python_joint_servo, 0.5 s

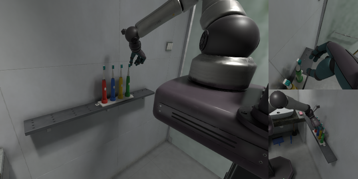R joints 53 54 60 106 72 -70 -21, 586 -193 267, 48 -5 -87, -4 -100 4, 26, tips 15 26 125, 24 67 126, 6 67 125, -10 41 65, -22 40 59. Torso joints 928. Base. Camera -24 394 415, 66 -66 -37, -69 -72 6
arm.servo_j([0.923, 0.936, 1.042, 1.849, 1.252, -1.224, -0.365])
arm.gripper.move(0.026)
arm.move_thumb(0.015, 0.026, 0.125)
arm.move_index(0.024, 0.067, 0.126)
arm.move_middle(0.006, 0.067, 0.125)
arm.move_ring(-0.010, 0.041, 0.065)
arm.move_little(-0.022, 0.040, 0.059)
torso.move(0.928)
base.move(0.000, 0.000, 0.000)

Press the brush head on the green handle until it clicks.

arm.servo_j([0.932, 0.917, 1.053, 1.854, 1.270, -1.224, -0.378])
arm.move_thumb(0.030, 0.033, 0.124)
arm.move_index(0.024, 0.077, 0.127)
arm.move_middle(0.006, 0.073, 0.127)
arm.move_ring(-0.010, 0.040, 0.067)
